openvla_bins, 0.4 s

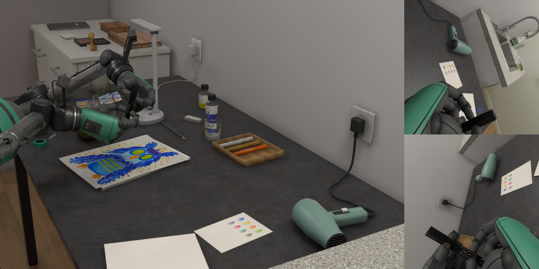R -174 -58 1319, 55 -33 77, 76 57 -30, 1, tips 17 35 105, 19 57 108, 6 45 63, -10 43 56, -22 42 51. L -167 -81 1282, -14 42 -90, -89 -45 -7, 5, tips 22 -31 108, 19 -57 109, 6 -45 63, -10 -43 56, -22 -42 51. Camera 666, 1 -93 -38

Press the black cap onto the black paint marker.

128 128 128 128 128 128 0 128 128 128 128 128 128 128 128 128 128 128 128 128 128 128 134 111 128 141 138 124 45 127 135 127 127 120 127 128 129 132 128 129 131 128 129 131
